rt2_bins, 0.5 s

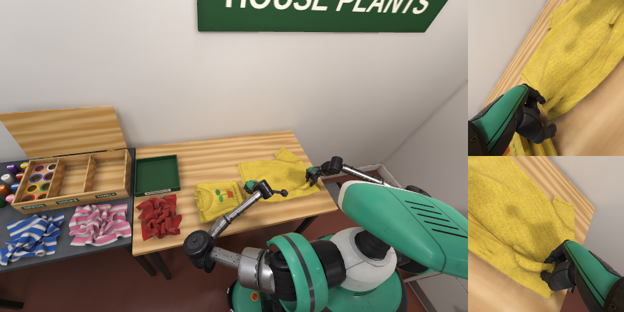R 454 -200 34, -30 -2 -95, 95 7 -30, 0, tips 13 40 123, 17 54 124, 7 45 63, -10 43 56, -22 41 51. L 446 134 30, -8 17 -98, -96 26 13, 24, tips 15 -20 124, 15 -74 126, 6 -43 74, -10 -40 66, -21 -40 59. Base. Camera -17 449 971, 60 -24 -76, -25 -96 10

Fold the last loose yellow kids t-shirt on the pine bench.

0 128 128 128 128 128 128 255 128 128 128 128 128 128 128 128 128 128 128 128 128 128 128 133 132 132 128 128 128 190 128 128 128 128 128 128 128 128 128 128 128 128 128 128 128 128 128 128
